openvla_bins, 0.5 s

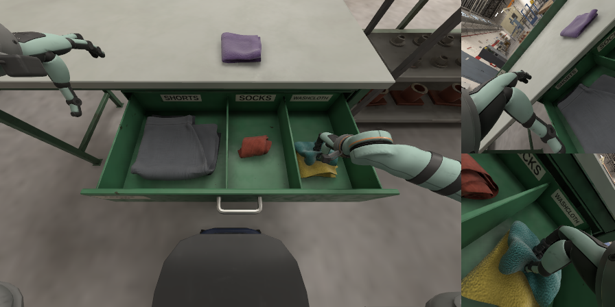R 310 -10 557, 0 49 87, 0 -87 49, 11, tips 11 15 105, 18 38 104, 3 40 106. L -267 -132 298, 0 34 94, 2 94 -34, 81, tips 13 31 89, 18 -110 90, 3 -110 91. Base. Head 0 45. Camera 550, 0 -42 -91

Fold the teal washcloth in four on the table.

128 124 113 93 128 128 0 128 128 128 128 128 128 128 128 128 128 128 128 128 128 128 255 128 128 128 128 128 128 128 128 128 128 128 128 128 128
